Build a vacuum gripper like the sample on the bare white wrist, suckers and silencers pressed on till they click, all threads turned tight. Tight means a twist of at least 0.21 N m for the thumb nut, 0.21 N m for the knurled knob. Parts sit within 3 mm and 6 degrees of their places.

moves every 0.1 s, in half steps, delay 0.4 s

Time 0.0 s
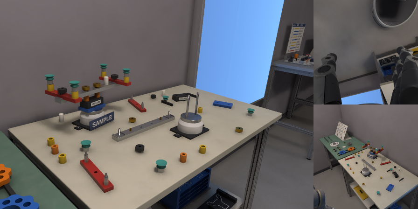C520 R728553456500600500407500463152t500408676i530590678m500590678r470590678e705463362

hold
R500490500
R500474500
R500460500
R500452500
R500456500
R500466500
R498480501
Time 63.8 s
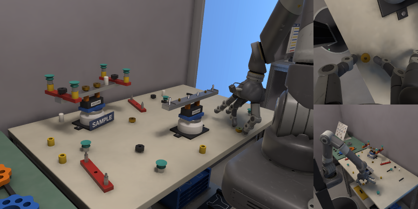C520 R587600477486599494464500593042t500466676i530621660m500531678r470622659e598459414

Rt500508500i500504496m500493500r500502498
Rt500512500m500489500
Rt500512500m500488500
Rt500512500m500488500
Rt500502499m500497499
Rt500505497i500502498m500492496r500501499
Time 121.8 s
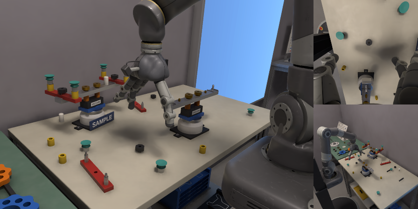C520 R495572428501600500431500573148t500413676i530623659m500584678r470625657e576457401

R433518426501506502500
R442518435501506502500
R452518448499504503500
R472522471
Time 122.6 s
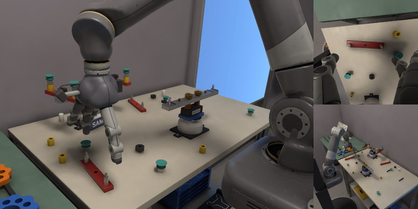C520 R467581397501600500439500579147t500413676i530623659m500584678r470625657e552467415

hold
R500500500
R501504502
R501516502
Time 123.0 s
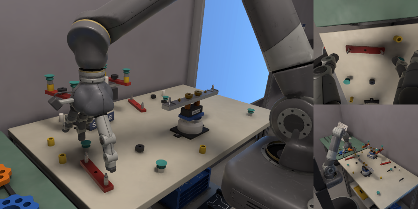C520 R466584397500600500439500579147t500413676i530623659m500584678r470625657e551467415

R500532500498498501500
R500544500e483516518
R501548502e480518517
R500538500e483512511
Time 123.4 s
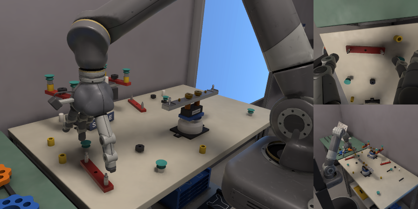C520 R466585397500600500440500580147t500413676i530623659m500584678r470625657e550468415

R500526500e487508506
R503514501e495504503
hold
R500498500
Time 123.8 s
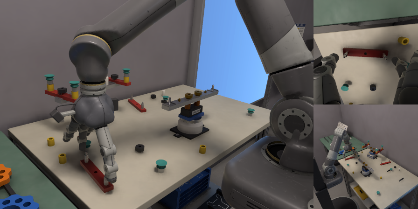C520 R466594397500600499439501579147t500413676i530623659m500584678r470625657e546471419

hold
hold
hold
Rt500509500i500502498m500491500
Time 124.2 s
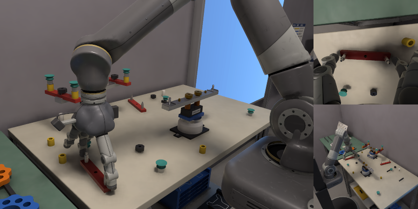C520 R466597397500600499439501579147t500413676i530623659m500584678r470625657e545472419

Rt500512500m500487500
Rt500511500m500488500
Rt500507500m500488500
Rt500496500m500496501
Rt500501502i500499500m500489502r500497502
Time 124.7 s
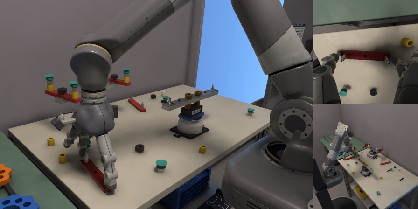C520 R466596397500600499439500579133t500420676i530622659m500576678r470625657e545472419

Rt500508503i500496504m500483503r500493506
Rt500512503i500492506m500483502r500493506
R502492499t500516502i500493505m500481501r500492506
R503474501i500492506r500492506
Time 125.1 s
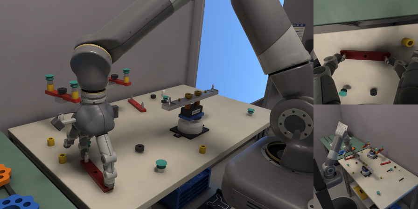C520 R466596397500600499439501579129t500420676i530622659m500572678r470625657e545472419

R509456511501498502500i500492505r500492506
R521444525t500512502i500492505m500479501r500492505
R535440539500496500500i500496502r500492505
R545442552t500512502i500495503r500492505
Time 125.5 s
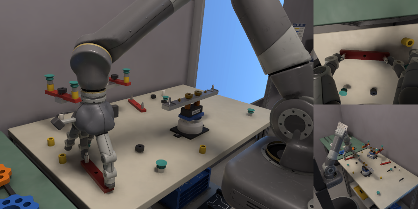C520 R467594397500600499439501579125t500422677i530612667m500571678r470614665e547471418

R556446561499496498500i500494503r500492504e571470478
R558448565499494498500
R559450566
R559450566501496497500i500496502r500495502
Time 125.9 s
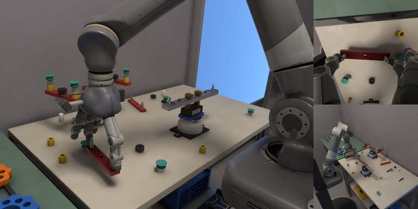C520 R472583403499600500437499578126t500422677i530605671m500571678r470606671e560464414

R560448564501494497500
R559448566
R559448566499496498500
R559450566499494498500
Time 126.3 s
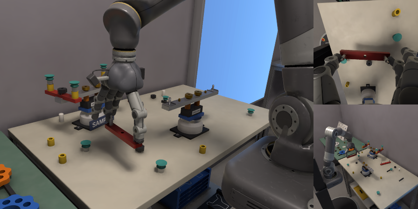C520 R487571419499600499434500575125t500422676i530599675m500571678r470598675e574458403

R559450566
R558450565502496499500
R553456561
R549468554501496497500
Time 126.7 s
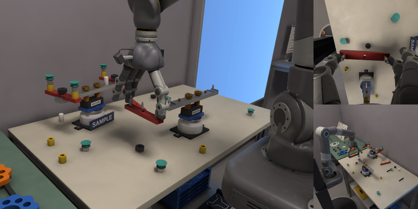C520 R498561431499600499431500573126t500421676i530597676m500570678r470595676e580455387

R538484544
R528504532
R517518520499498498500
R508526509
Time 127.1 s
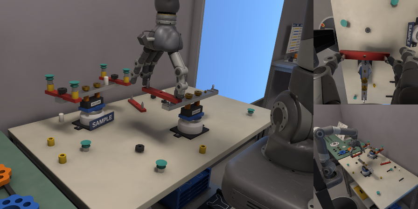C520 R511550446499600499429500570126t500421676i530597676m500570678r470595676e582455381

R501520502502500499500
R499508498
hold
hold
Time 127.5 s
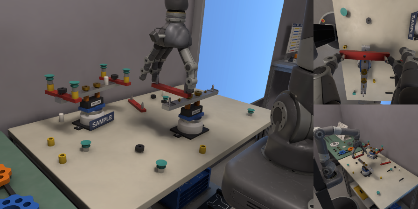C520 R516553451500600499428501569126t500421676i530597676m500570678r470595676e582455384

hold
R500502500499500503500
R499506503
R500510504
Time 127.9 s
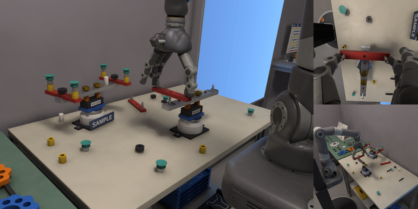C520 R516555451500600500428500569126t500421676i530597676m500570678r470595676e582455384

R499510503500498500500
R500510500
R500510500
R500510500
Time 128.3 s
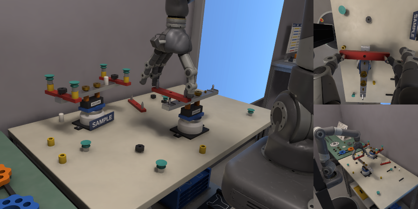C520 R516556451499600499428500569126t500421676i530597676m500570678r470595676e582455385

R500510500
R502510499
R500510500
R500510500
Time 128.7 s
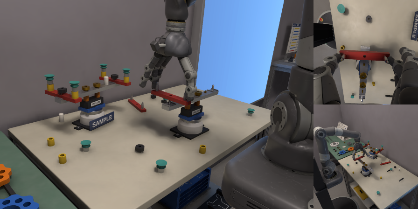C520 R515558451499600499427500569126t500421676i530597676m500570678r470595676e582455386

R500510500
R500508500
R500506500
R500500500
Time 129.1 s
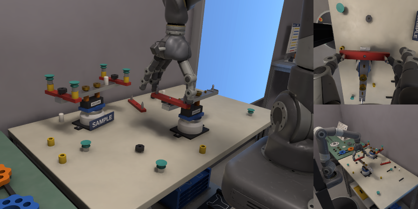C520 R516561451499600499427500569126t500421676i530597676m500570678r470595676e582455388

R501498502
hold
hold
hold
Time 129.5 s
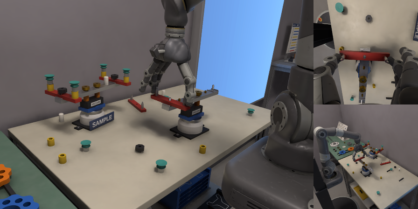C520 R515562451499600499427500569125t500422676i530597676m500570678r470595676e582455388

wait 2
R500502500
R500504500
R500506500
hold
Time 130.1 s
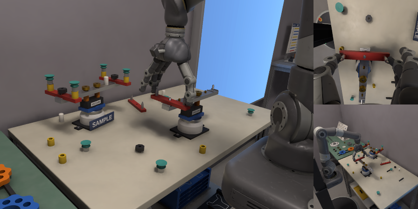C520 R515562451499600499427500569125t500421676i530597676m500570678r470595676e582455388

hold
Rt500511502i500499500m500488501
Ri500498500r500499500
Rt500504503i500497501m500496503r500498501
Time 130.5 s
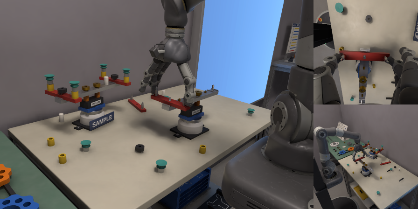C520 R515562451499600499427500569126t500421676i530596676m500570678r470595676e581455388

Rt500495502i500497502m500502503r500497502
Rt500491501i500496502m500516501r500496502
Rt500487498m500514499
Rt500490498m500510499
Rm500507498
hold
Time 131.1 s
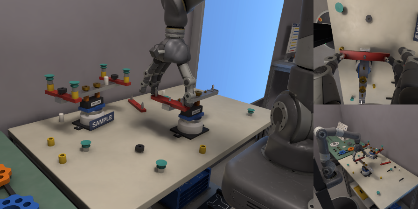C520 R515563451499600499427500569130t500419678i530594677m500573680r470593677e581455388

Rt500501500i500499500m500502499r500499500
R501488502t500505500i500495500m500496500r500495500
R501468502r500495500
R499446506498502501500t500504500i500496500r500496500
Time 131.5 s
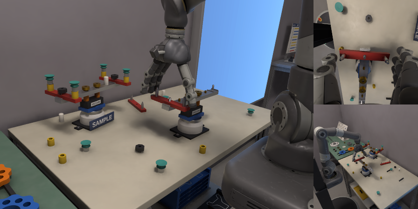C520 R515563451499600499427500569152t500408676i530591678m500589678r470591678e581455388

R496430512498506501500t500502500i500499500
R492430529498506501500t500500499i500501500m500501500
R485442547498506501500t500503501i500498500m500498500r500498500
R475462568497508499500t500499500i500501500m500501500r500500499
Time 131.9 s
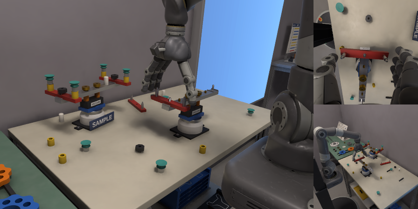C520 R515558452499600499427500569149t500412676i530586678m500585679r470585678e582455385

R468480587497508499500i500499500m500500499r500501500
R466498598498508501500r500501500
R463510602501508502500t500500499
R462522600501508502500
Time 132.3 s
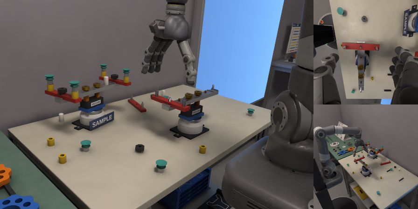C520 R513544459497600499431499572147t500414676i530585679m500584679r470584678e582455394

R462530600499510503500
R462534600499510503500e475548602
R464536599501508502500e472554594
R465542597502508503500e466558584
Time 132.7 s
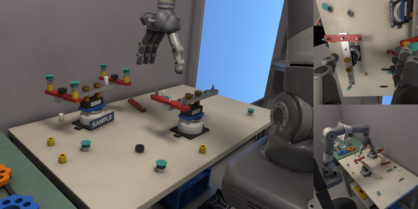C520 R505543481497600497436500576148t500413676i530584678m500585678r470585678e578461419

R463546593502508503500e462564577
R463550590502508503500
R465558589499508503500
R468568580501508502500
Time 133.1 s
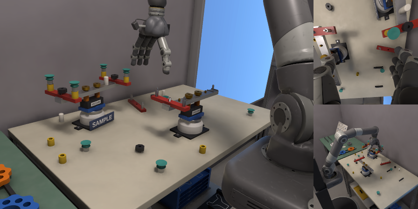C520 R498551502496600496441501581148t500413676i530584678m500585678r470585678e571473440

R471578569502508503500
R475578550502508503500
R482576531502508503500
R488564515
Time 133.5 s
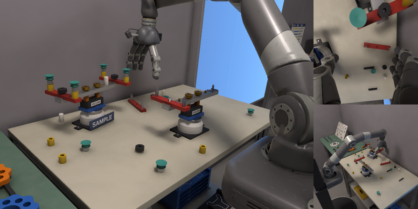C520 R490562522495600495446502584148t500413676i530584678m500585678r470585678e561490456

R493546504
R497526499501502502500
hold
hold
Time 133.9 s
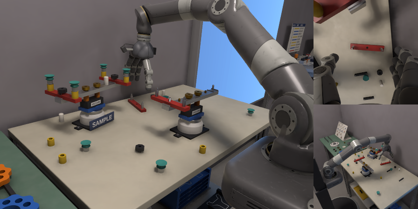C520 R485579532494600495451501587148t500413676i530584678m500585678r470585678e556501462

hold
hold
R497516499
R497534499
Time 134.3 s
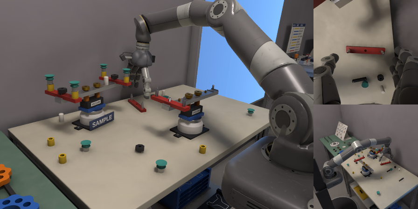C520 R485584532493600496452500588148t500413676i530584678m500585678r470585678e556502463

R496546498
R496546498
R498538497e504512509
R499526498e505510508
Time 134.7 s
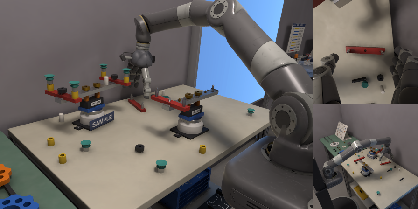C520 R484588532493600496452500588148t500413676i530584678m500585678r470585678e556503463

R500512500
hold
hold
R500500500
